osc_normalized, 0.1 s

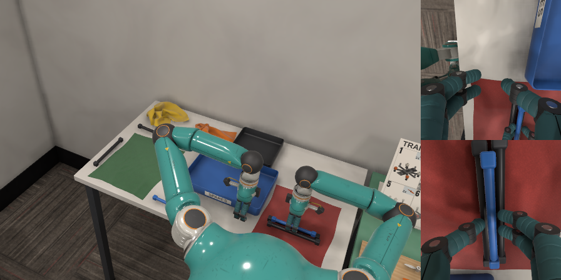R 408 -19 36, -1 0 -100, -100 0 1, 17, tips 0 -18 145, 12 17 146, -12 17 146. L 332 146 95, 1 0 -100, 100 -3 1, 26, tips 0 22 146, 12 -21 147, -12 -21 146. Base. Camera -567 -84 1163, 71 29 -64, 42 -91 5

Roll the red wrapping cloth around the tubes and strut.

[-0.002, -0.002, 0.025, 0.005, -0.005, -0.007, 0.69, 0.000, -0.019, 0.000, 0.000, 0.019, 0.000, 0.000, 0.019, 0.000, -0.003, -0.015, -0.003, 0.000, 0.000, 0.000, 0.58, 0.000, 0.012, 0.000, 0.000, -0.007, 0.000, 0.000, 0.000, 0.000, 0.000, 0.000, 0.000]
